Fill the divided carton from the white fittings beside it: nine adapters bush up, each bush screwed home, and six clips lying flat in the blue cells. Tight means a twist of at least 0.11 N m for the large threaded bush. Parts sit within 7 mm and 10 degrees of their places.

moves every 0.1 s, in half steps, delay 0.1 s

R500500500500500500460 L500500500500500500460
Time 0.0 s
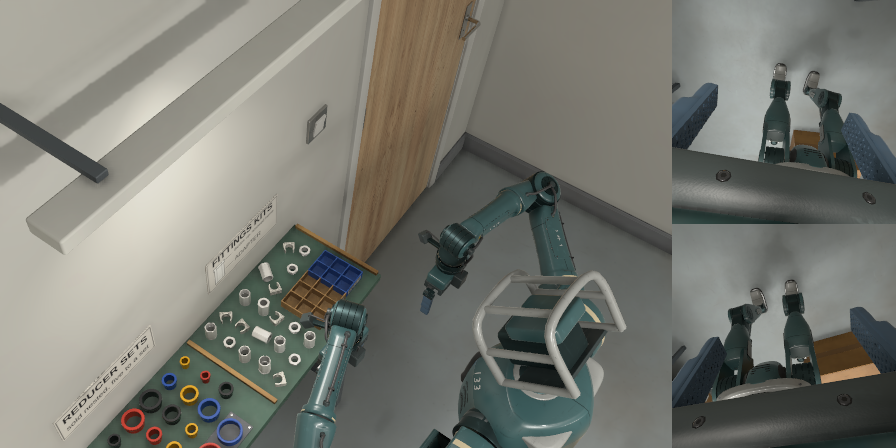C552 R586870484500600500564500577110e643827531 L525862431500600500563500578110e507824359

R491512509500500500460 L500500500500500500460
R477532526500502500460 L500500500500500500460
R463552542500504500460 L500500500500500500460
R456564553500504500460 L500500500500500500460
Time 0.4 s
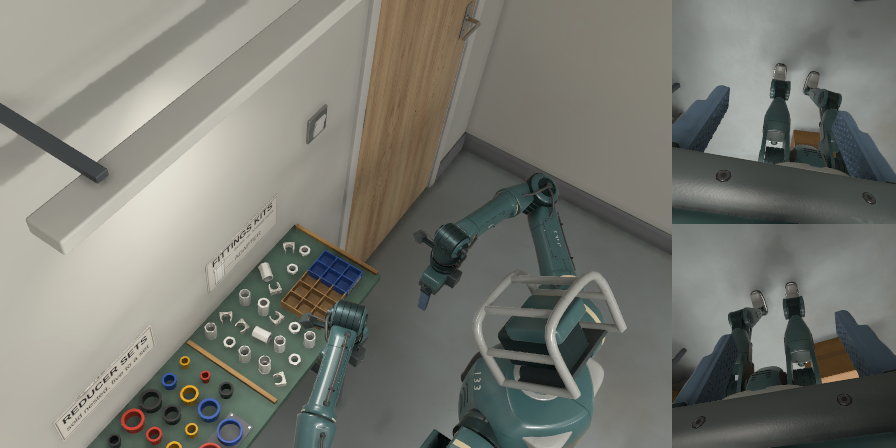C552 R581877489500600500565500576077e642831532 L525862430500600500563500578082e507824359

R453570557500504500464 L500500500500500500462
R450572556501504502500
R450570556501506502500e480530501
R451570557502506499500e477524499
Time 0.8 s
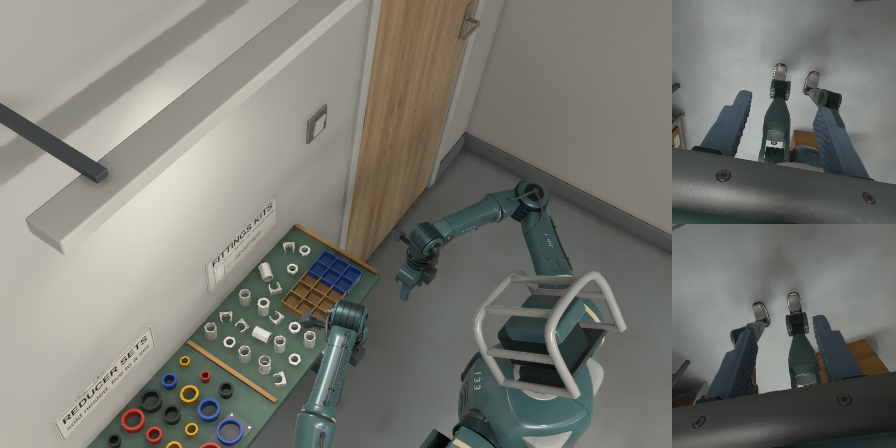C552 R571892501500600499567500574041e639840533 L525862430500600500563500577046e507824359

R449572558502504499500
R450570556501504502500
R450568556501504502500
R451570557501504502500
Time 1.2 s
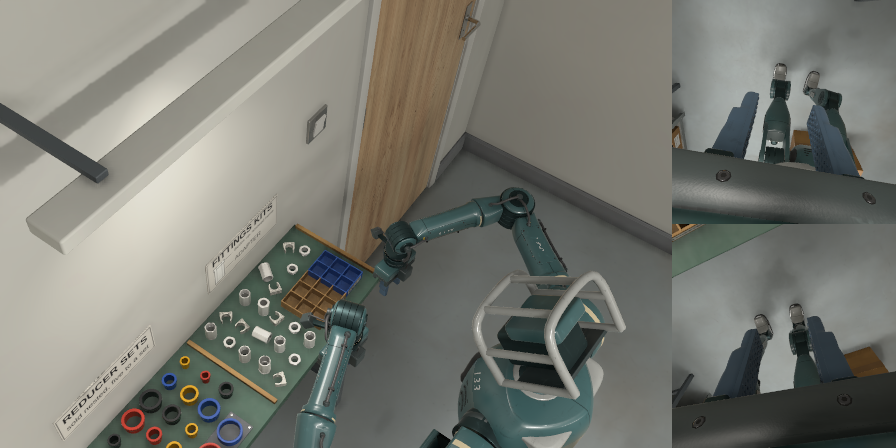C552 R560908513501600500570500572041e632846532 L525862430500600500563500578044e507824359

R453564552501504502500
R460554544501504502500
R472536528
hold
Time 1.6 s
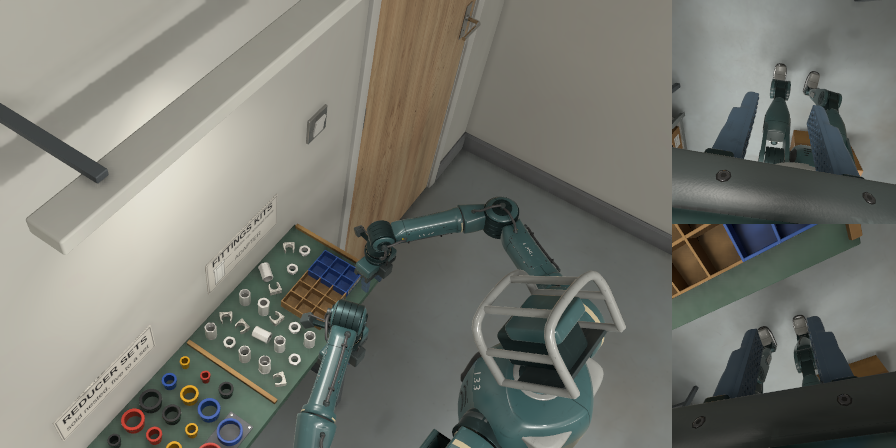C552 R552920523500600500572500570041e626853530 L525862431500600500563500577044e507824359

R496500502
R500498500
hold
L497502504
L494506514505498502500
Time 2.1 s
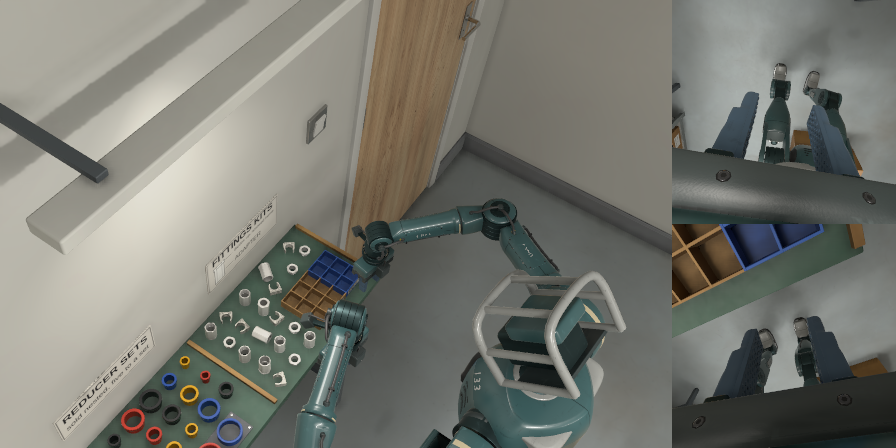C552 R551920523500600500572500570041e626853530 L525862431500600500563500578044e507824359

L489512535514496504500
L481518558522496507500
L474524579530496509500
L468526598541496513500e488532524
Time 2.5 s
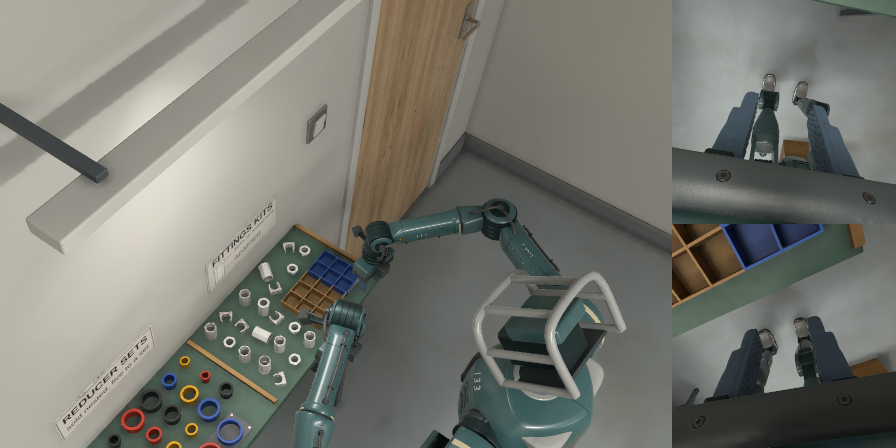C552 R551920523500600500572500570041e626853530 L521866440496599512561492579044e506826362

L465524614546498514500e485540528
L466518624552500513500e487544532
L469510630558502515500e489550531
L477504628560506516500e491554530
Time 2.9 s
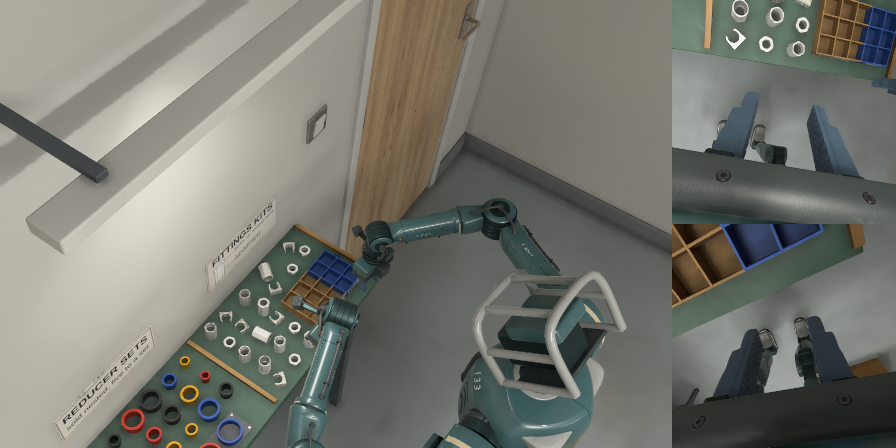C552 R551920523500600500572500570041e626853530 L514870465487588546562471573044e503836369

L488494624560512516500e492558527
L501488613559516514500e495562530
L513484597557518513500
L524482580552520513500
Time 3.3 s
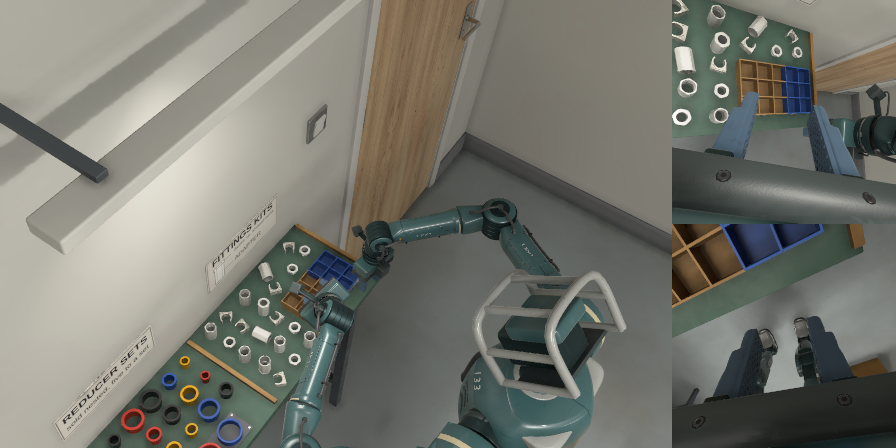C552 R551920523500600500572500570041e626853530 L512869491485559579571451550044e502848376

L532482565547522511500
L537486548540522511500
L533490532531518508500e505540509
L530492523525516505500e505528509
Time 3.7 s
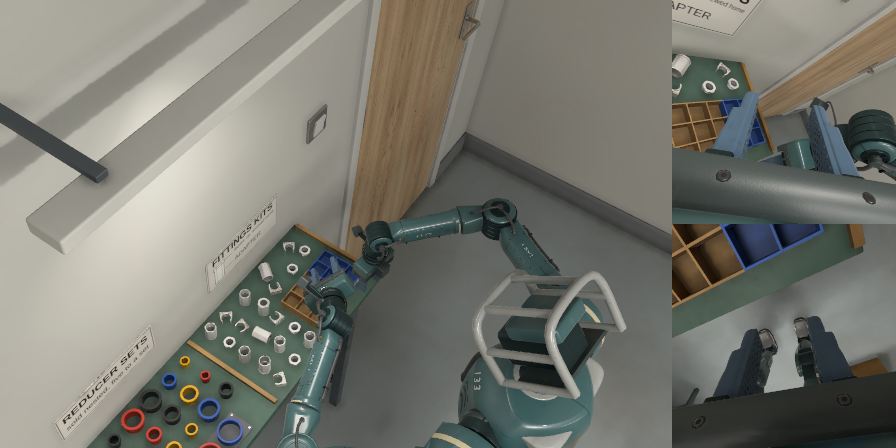C552 R551920523500600500572500570041e626852530 L519866504495530595581446521044e503859379

L523494513518512504500e504520507
L513498507509506504500e503516505
Le502508504
hold
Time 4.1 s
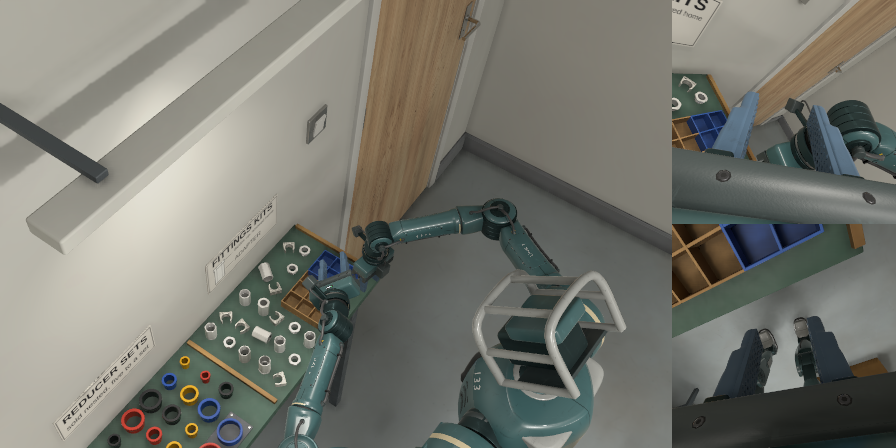C552 R551920523500600500572500570041e626853530 L523865507501519598584447510044e504862380

hold
hold
L500500500502500499500
L500496500505502502500
L500492500513506507500
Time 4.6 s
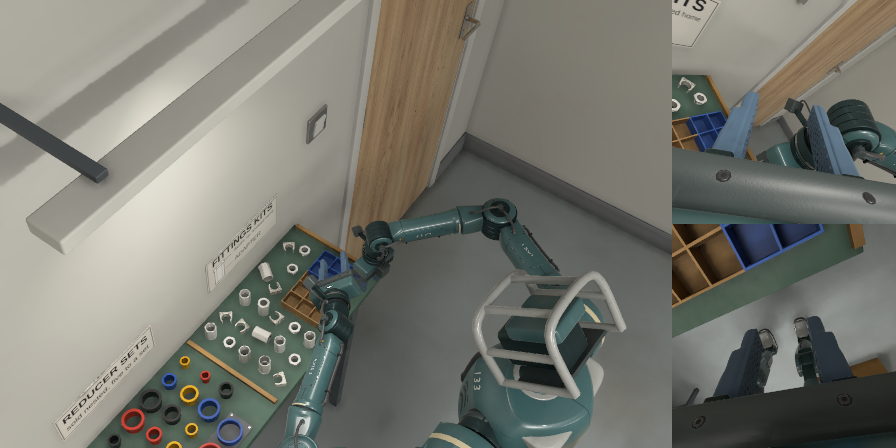C552 R551920523500600500572500570041e626853530 L523865507501518598584447509044e504863380

L500488500520510512500
L504486498526512516500
L509490491532516522500
L513498482533520528500
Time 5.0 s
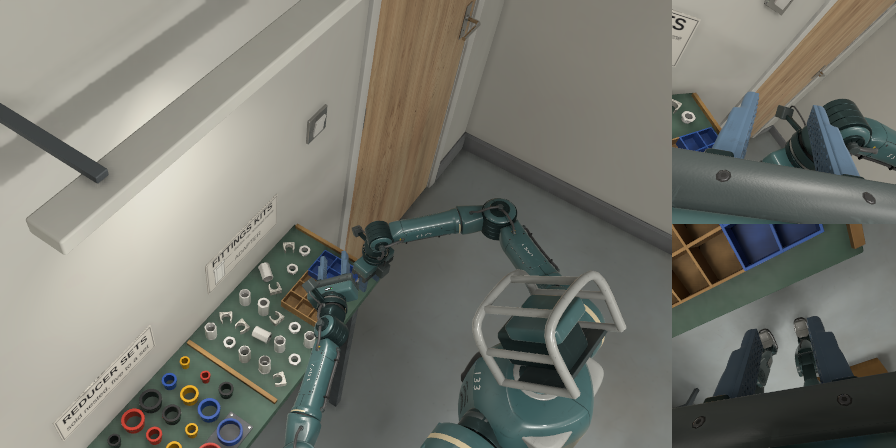C552 R551920523500600500572500570041e626853530 L523862506508502600589456494044e505871378

L519508472533522532500
L529524464530524536500e518554475
L536544456525528539500e522558473
L539564450519530540500e524554469
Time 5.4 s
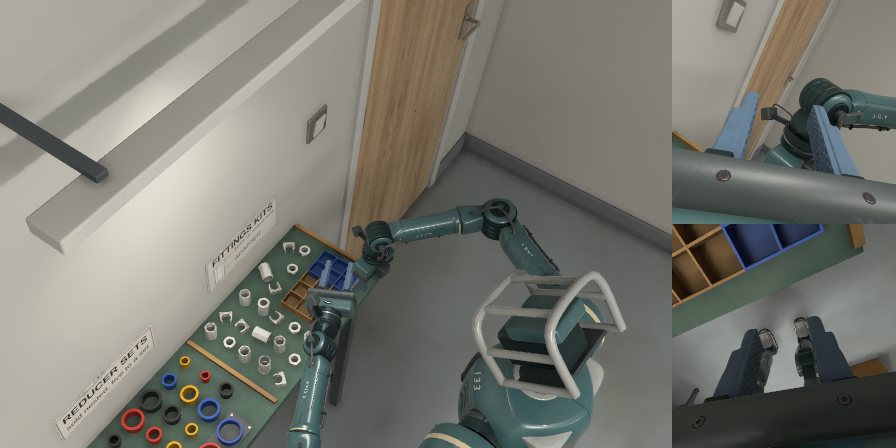C552 R551920523500600500572500570041e626853530 L528866500527484595594484470044e509882372

L539578445513528541500e526550468
L543586444507528539500e525544471
L539590445503528535500e524538474
L532586449498526530500e522530477
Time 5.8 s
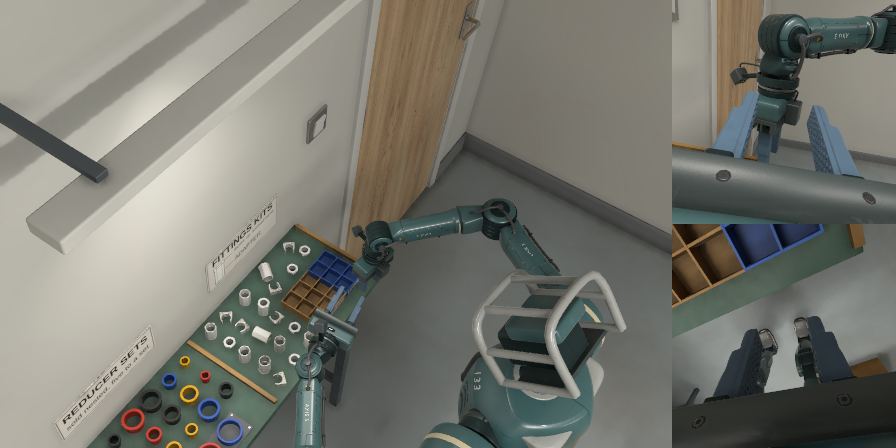C552 R551920523500600500572500570041e626852530 L537883488551488585586514451044e514892365

L524574456496520522500e517522480
L518556466495514516500e512516485
L510532481497508511500
L505512493
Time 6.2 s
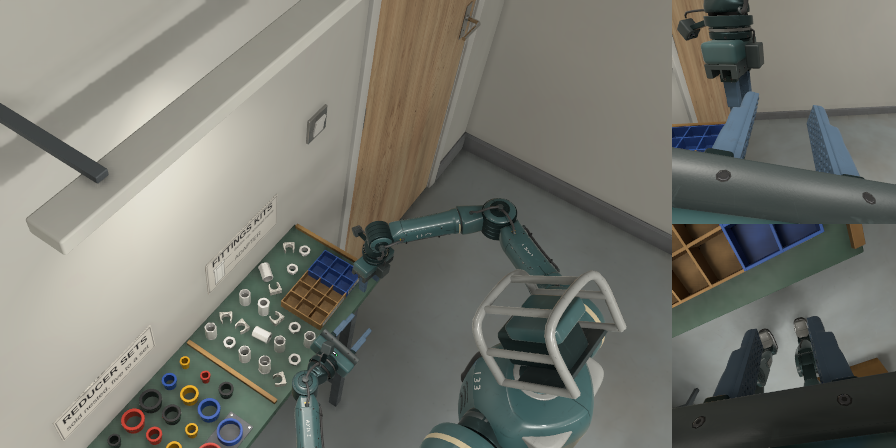C552 R551920523500600500572500570041e626852530 L542898479563499578575526439044e517896362

L502502499500502500500
hold
hold
hold
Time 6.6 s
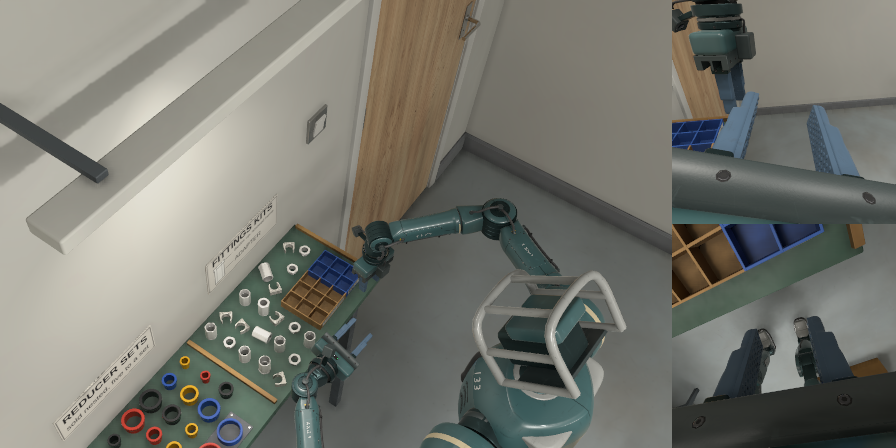C552 R551920523500600500572500570041e626852530 L542899479564500577574526438044e517896362

B504503501
B511509503
B519515505
B526521507
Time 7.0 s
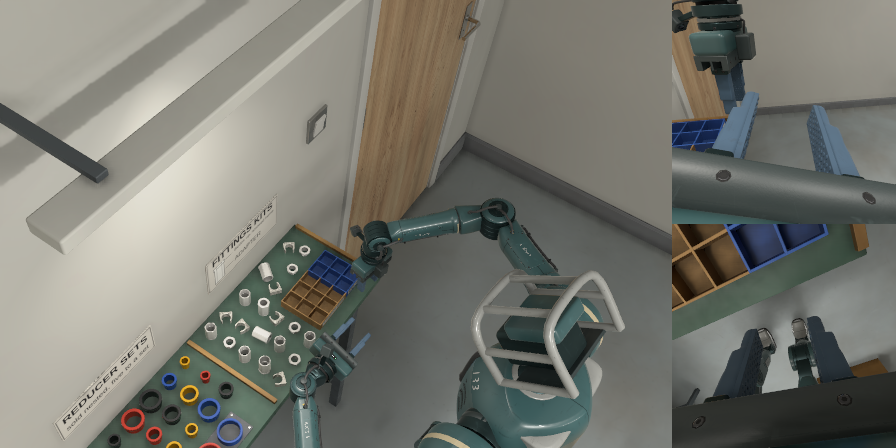C552 R547920523499600500571500570041e619852530 L538898478563500577575526439044e512896361

B532526509
L497500499 B537530510
B540533510
B542535511
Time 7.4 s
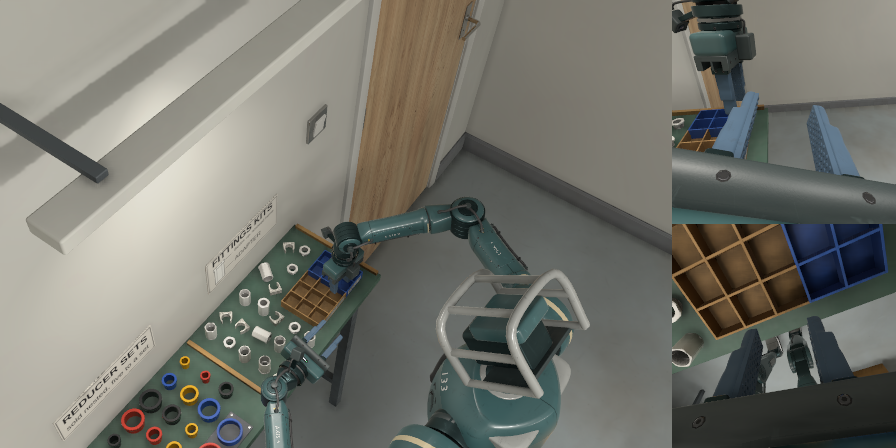C552 R525920520500600500569500572041e595852530 L517898476561500579576526441044e493896358

B542535511
B540533511
B537530510
B532526509
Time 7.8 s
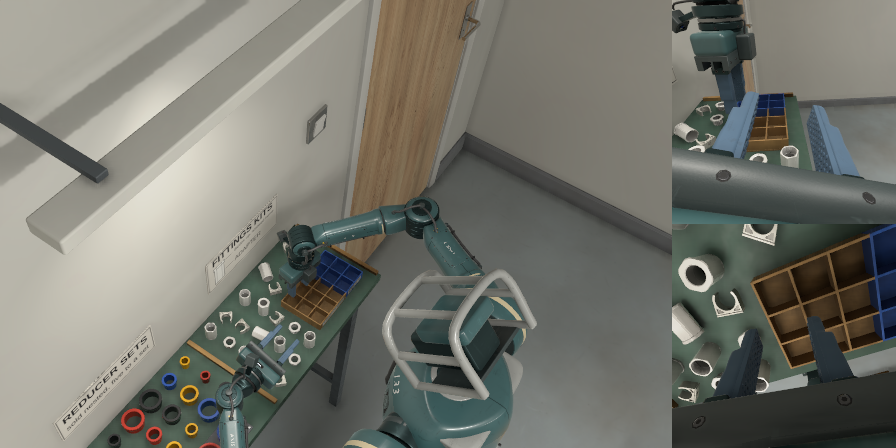C552 R497920517500600500567500575041e568852529 L490898472559500581578526443044e472896353

B526521507
B520516505
B512510503
hold
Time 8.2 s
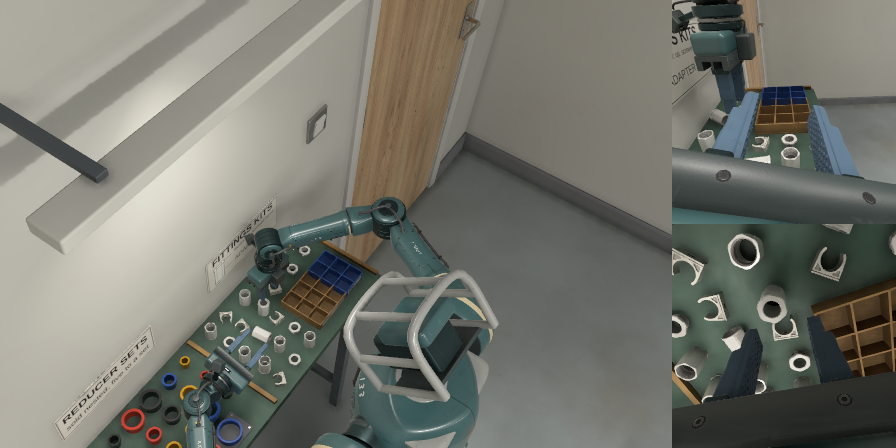C552 R481920514500600500565500576041e554852528 L475898469557500582579526445044e461896351

hold
hold
hold
hold
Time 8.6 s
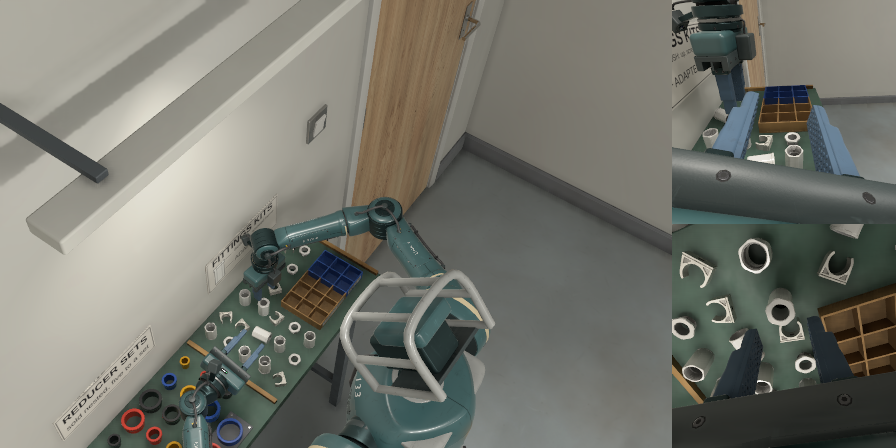C552 R481920514500600500565500576041e554852528 L475898469557500582579526445044e461896351

hold
hold
R499514498
R498532496500498500500
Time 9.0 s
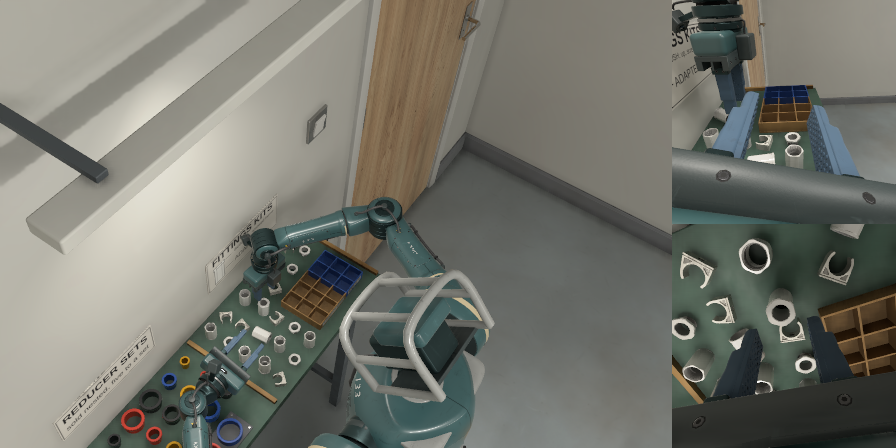C552 R481920514500600500565500576041e554853528 L475898469557500582579526445044e461896351

R498546496
R497550499500498500500
R499546498
R499536498500498500484
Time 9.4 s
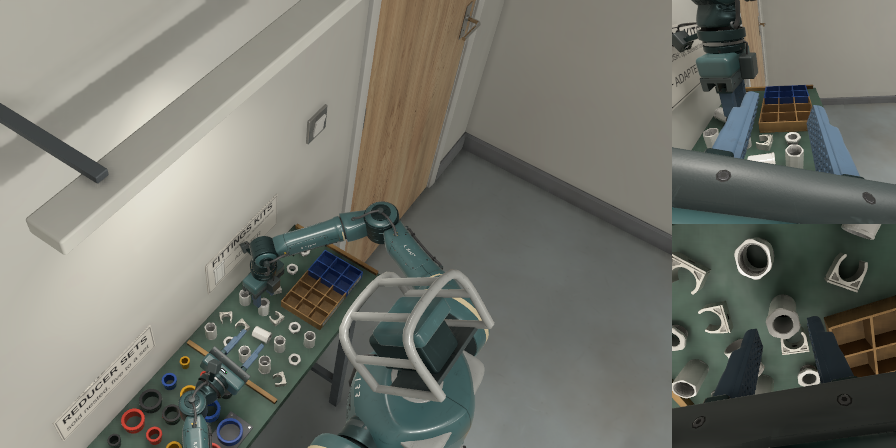C552 R480930514500600500564500577041e552858527 L475898469557500582579526445044e461896351

hold
hold
hold
hold
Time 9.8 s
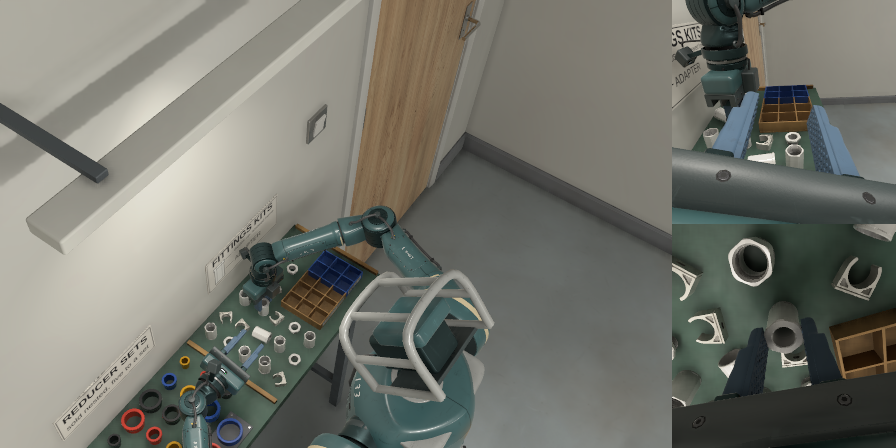C552 R480933513500600500564500577030e552859526 L475898469557500582579526445044e461896351

hold
hold
R500468500
R504436503500502500500
R523426517500504500500
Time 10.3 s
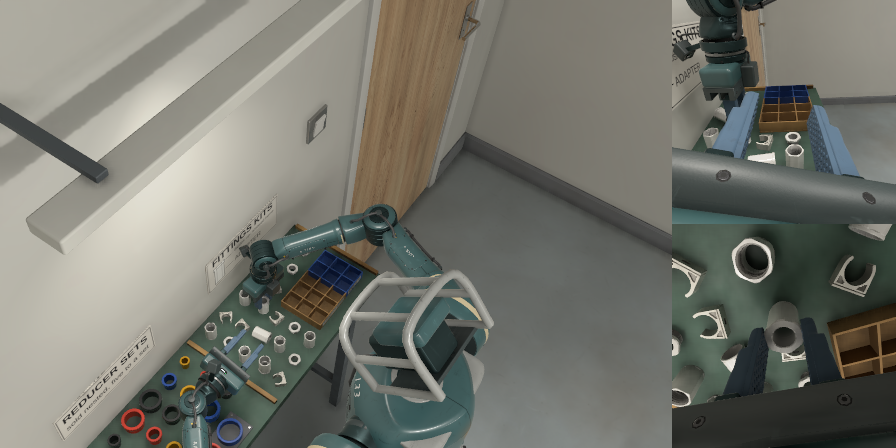C552 R481926514500600500564500577030e553856527 L475898469557500582579526445044e461896351

R546438535500506500500
R568468552500510500500
R583498563499514498500
R588514564499514498500
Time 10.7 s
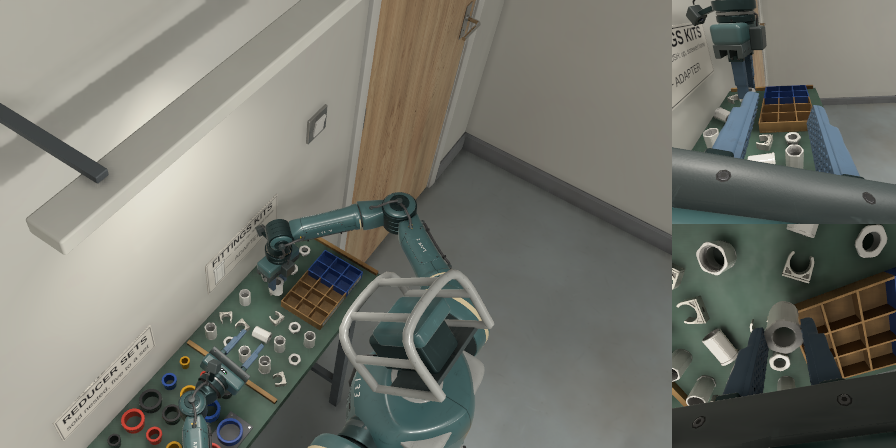C552 R494919524500600500570500572030e568852533 L475898469557500582579526445044e461896351

R586516563500512500500
R576514557500512500500
R563510546499510498500
R534506525e530492502
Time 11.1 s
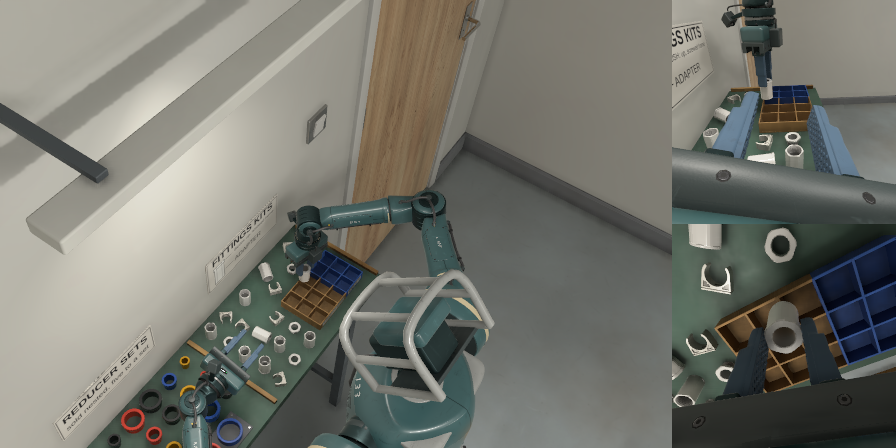C552 R511921536500600500576500565030e585853535 L475898469557500582579526445044e461896351

R511502508500502500500
hold
hold
hold
R498520501
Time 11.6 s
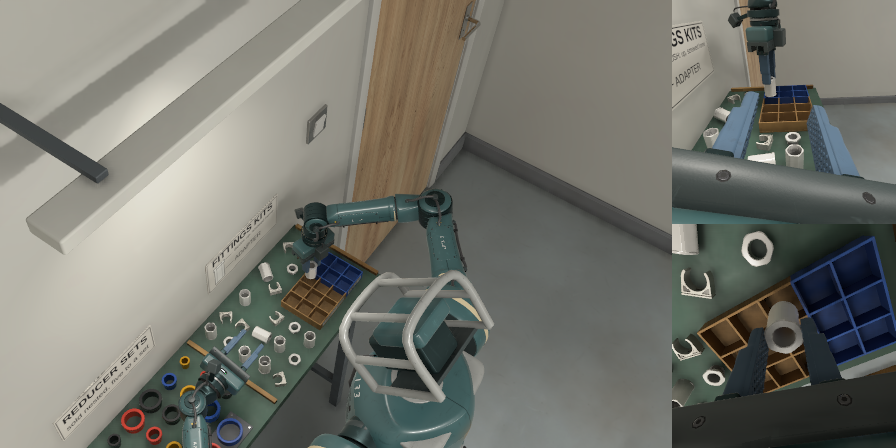C552 R512922537500600500576500565030e586852536 L475898469557500582579526445044e461896351

R498538501
R499546498501498497500
R499544498
R498530501
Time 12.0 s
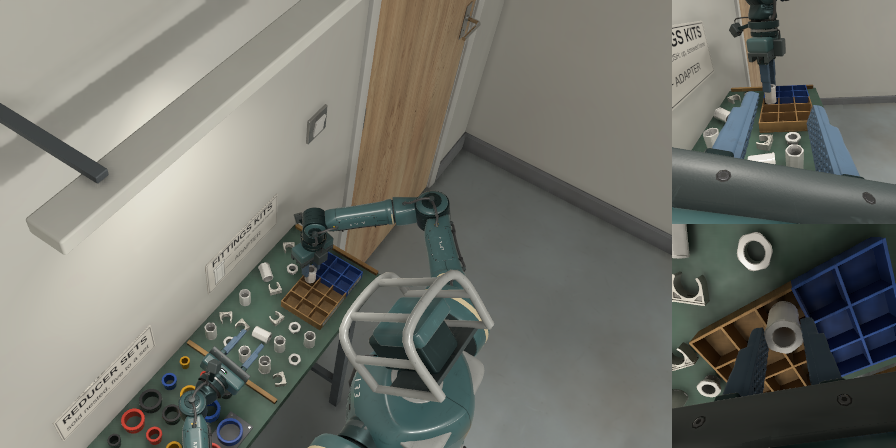C552 R512930537501600500576499565030e584855535 L475898469557500582579526445044e461896351

R500514500500500500510
R500504500500500500509
R500500500
hold
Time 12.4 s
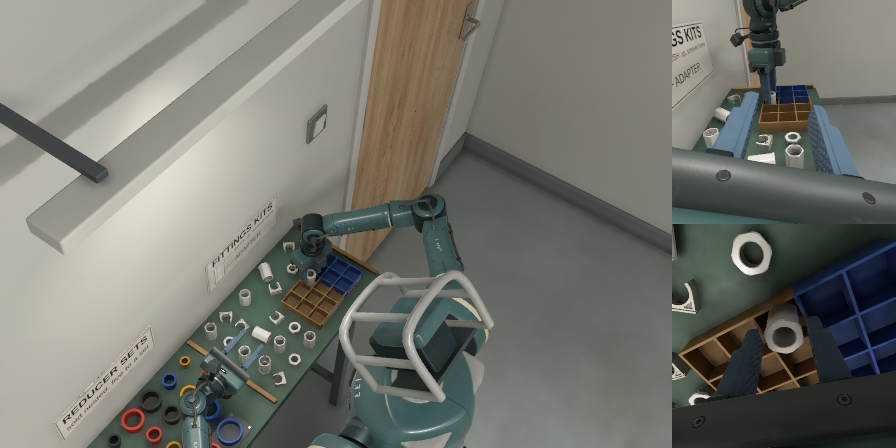C552 R512933537501600500576499565039e583856535 L475898469557500582579526445044e461896351

R500498500
hold
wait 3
R500484500 L488502486
R500470500 L478504471
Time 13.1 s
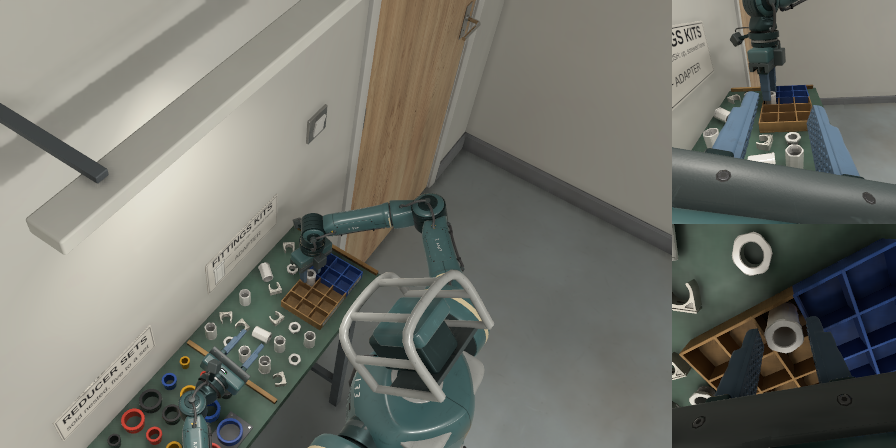C552 R512931538501600500576499565039e584855535 L474898468557500582579526445044e461896350

R499464498 L472504465
R500468500500508500500 L474504468
R501482502500546500500 L483502482
R500494500503586501500 L494502494
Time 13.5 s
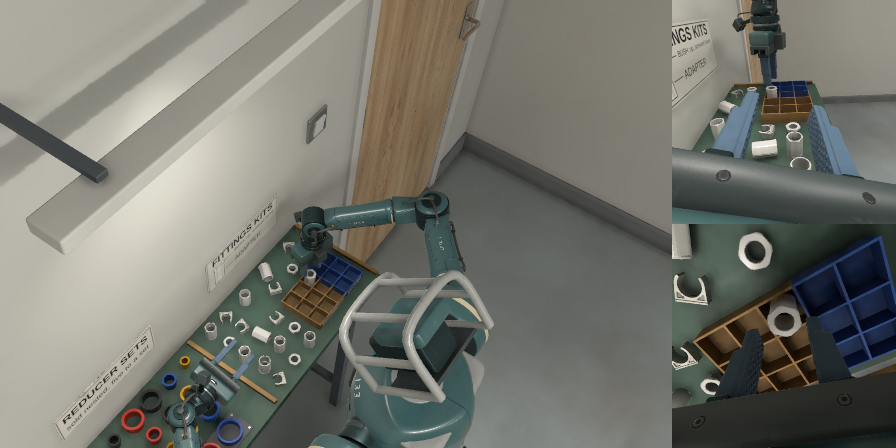C552 R512925537501600500584499554039e585853535 L469899462557500582579526445044e461894345

R500500500503604501500
R500500500500608500500e500496500
R502500499500608500500 L500500500
R500500500503608501500
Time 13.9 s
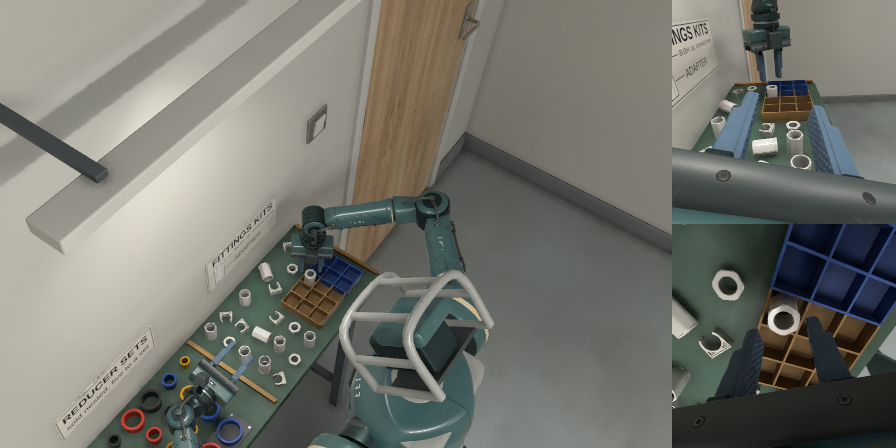C552 R512925537501600500597499477039e585853535 L469899462557500582579526445044e461894345

R500500500503610501500
R500500500502608499500
R500502500502608499500
R500500500503608501500e500496500
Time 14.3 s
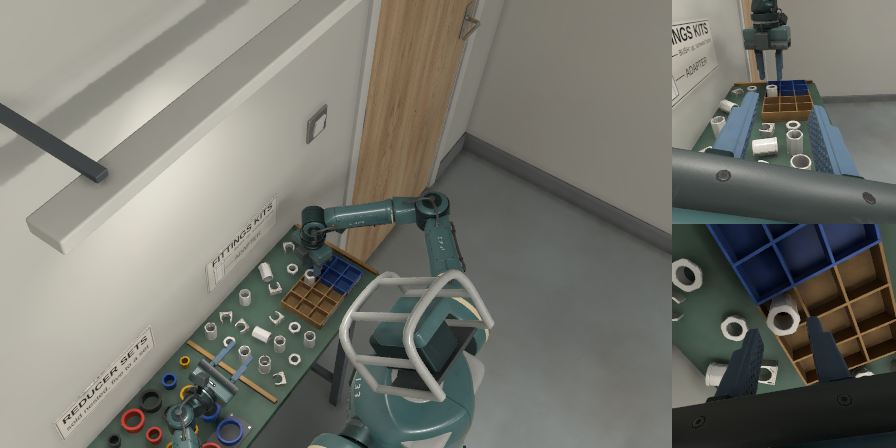C552 R512925537502600500549499413039e585854535 L469899462557500582579526445044e461894345

R500500500501608502500
R498500496501600502500
R486502478505564509500
R469502455511528517500
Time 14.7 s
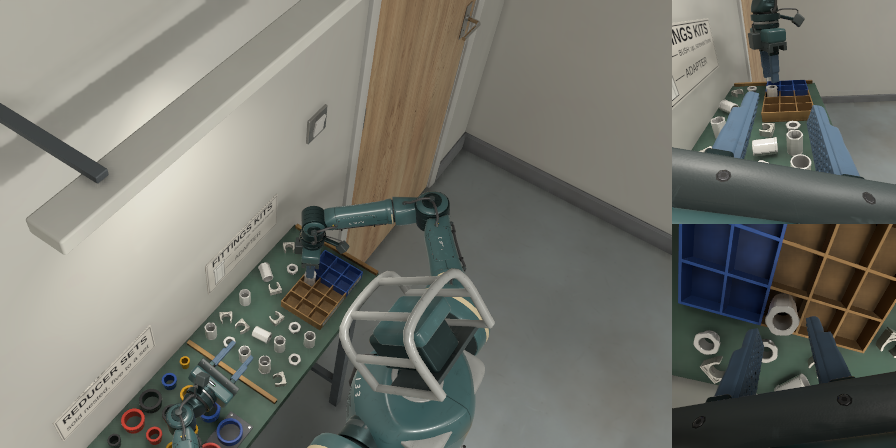C552 R511925535499600501484501401039e585854535 L469899462557500582579526445044e461894345

R458504438517514523500
R453506428518512526500
R450506422518512529500e474508498
R448504423518512529500e460508496
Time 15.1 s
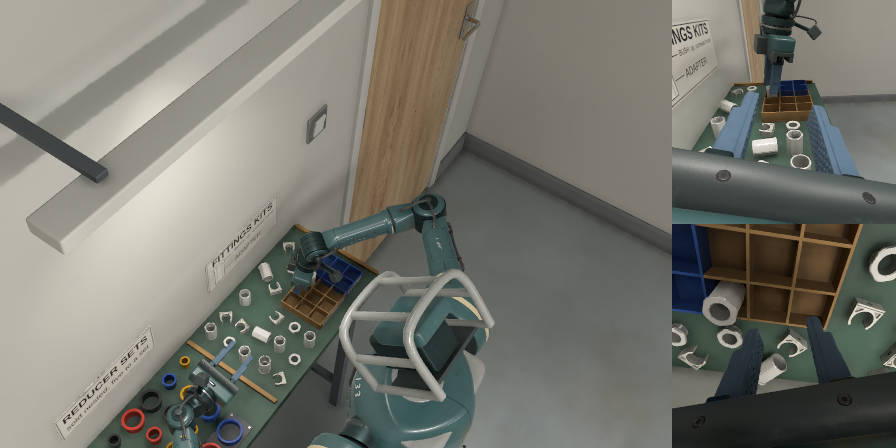C552 R501926520481597515473510404039e581856535 L469899462557500582579526445044e461894345

R448504423518512529500
R450502422518512529500
R451502424518512529500
R452502426518512529500
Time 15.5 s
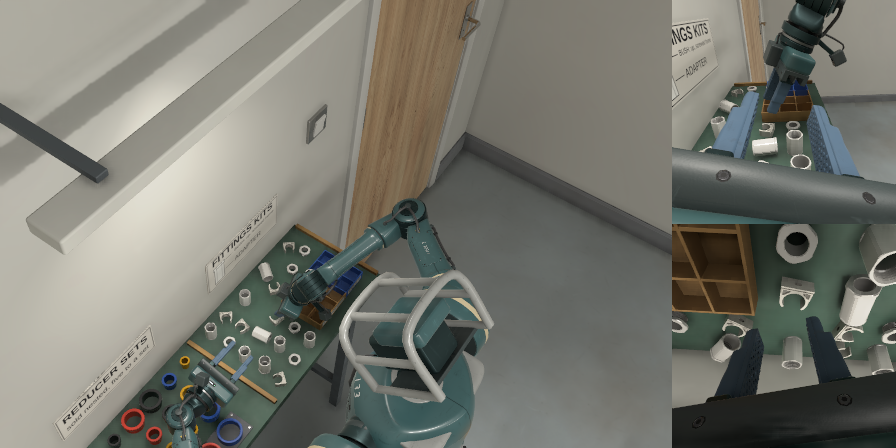C552 R490926503463588530462515409039e568861532 L469899462557500582579526445044e461894345

R457502432516512526500
R468500447513510520500e437524470
R482500471508504511500
R494500492
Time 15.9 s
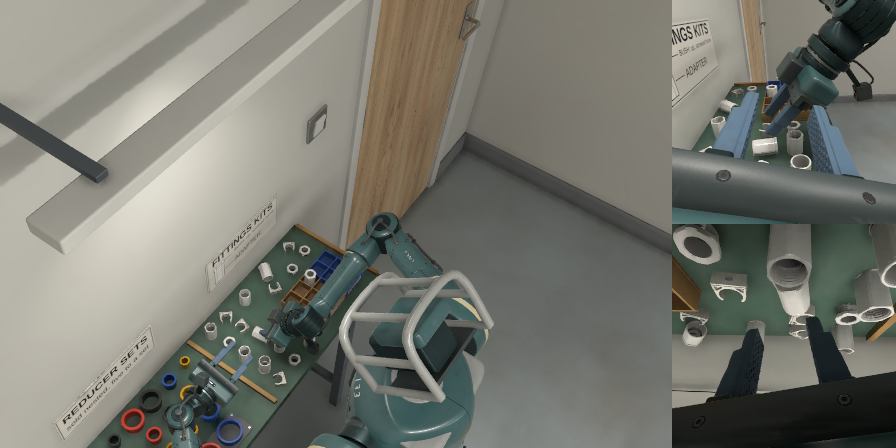C552 R483927492452578541454517413039e555867527 L469899462557500582579526445044e461894345

hold
R500500500
R500504500
R502522499
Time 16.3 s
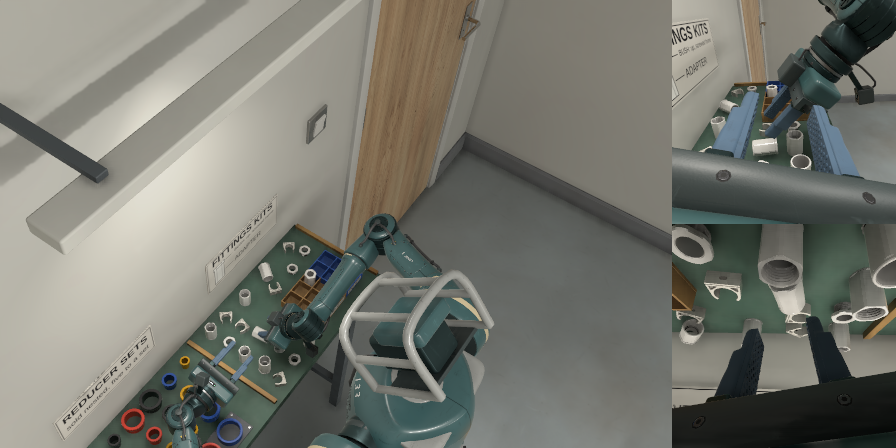C552 R483927492452578541454517413039e555867526 L469899462557500582579526445044e461894345

R504544498
R504554498
R502552499
R500534500
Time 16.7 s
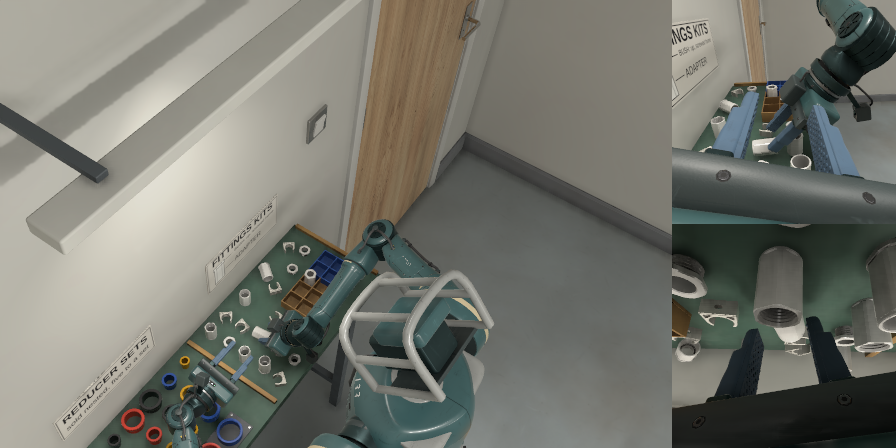C552 R483937491452578541454518413039e555873525 L469899462557500582579526445044e461894345

R500514500500498500486
R500504500
hold
R500502500
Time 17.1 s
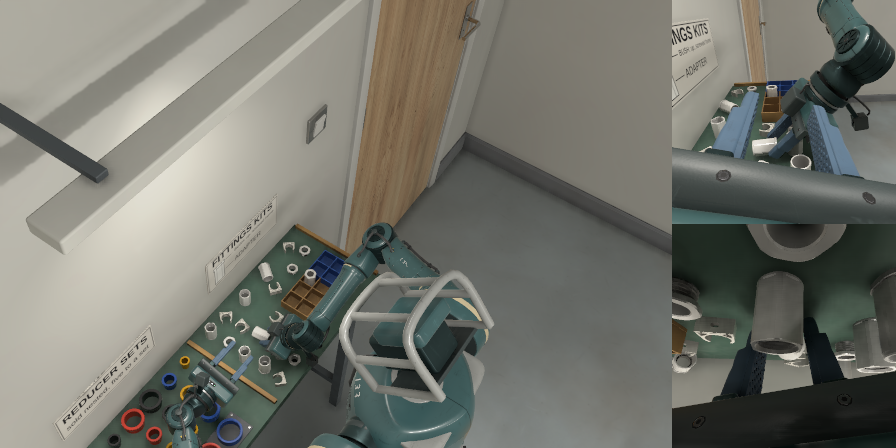C552 R483939491452578541455518413032e555874525 L469899462557500582579526445044e461894345

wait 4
R500470500
R504436503e502462512
R518416517504502495500e509448518
R538420537512504489500e520448521
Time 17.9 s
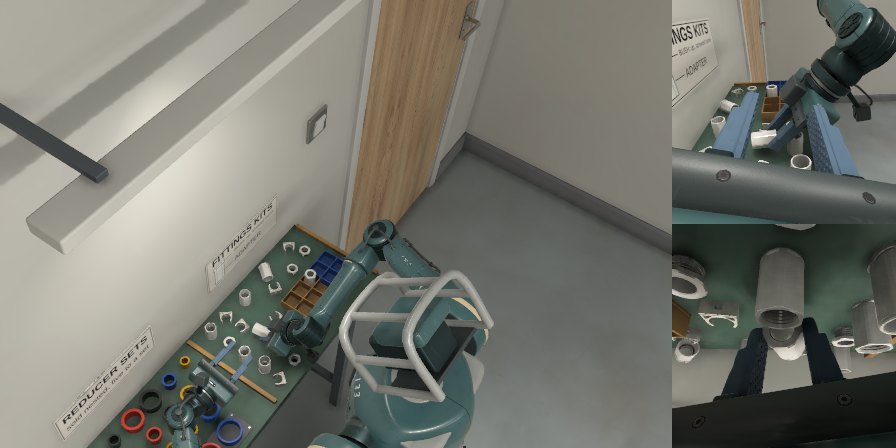C552 R484930492452578541455518413032e556867527 L469899462557500582579526445044e461894345

R558448562520504483500e534456522
R573478579526506477500e546470523
R582490586530506475500e551478520
R584494587530506475500e552478518
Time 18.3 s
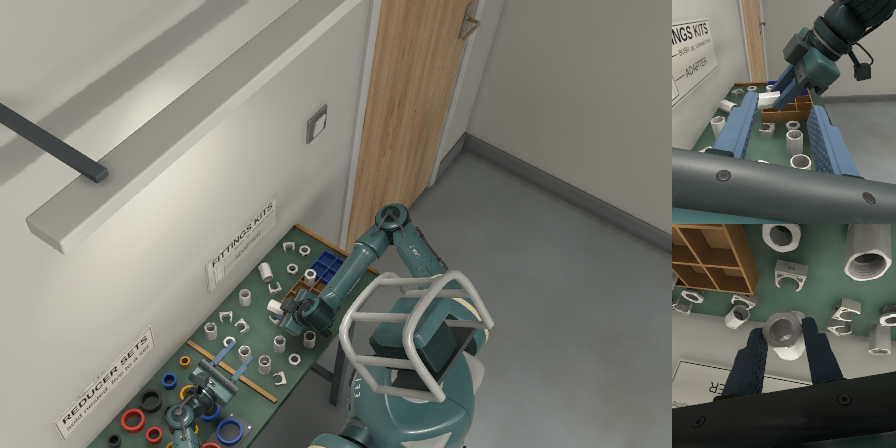C552 R498921506465576555456538419032e566859532 L469899462557500582579526445044e461894345

R584494587530506475500e556482516
R582492586530506475500e554482512
R571492575526506477500
R559492560522500477500
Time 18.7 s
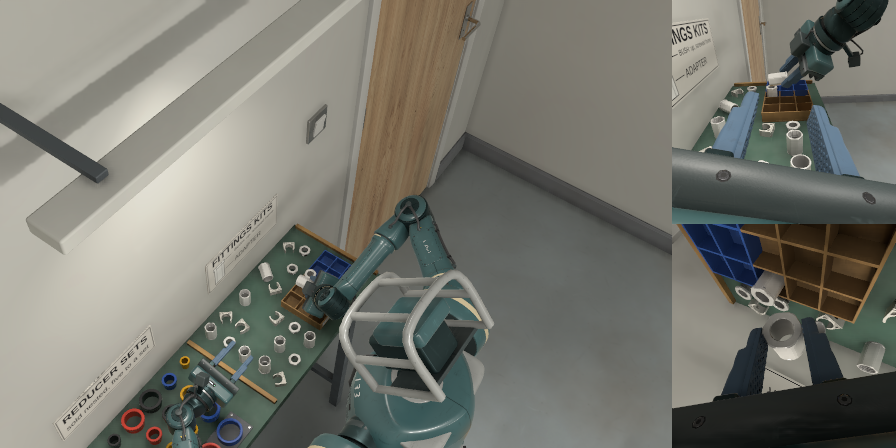C552 R515919525480567572462562432032e578855535 L469899462557500582579526445044e461894345

R534496534520474456500
R510498511515448431500
R498500501516436419500
R497500499515434417500e476462497
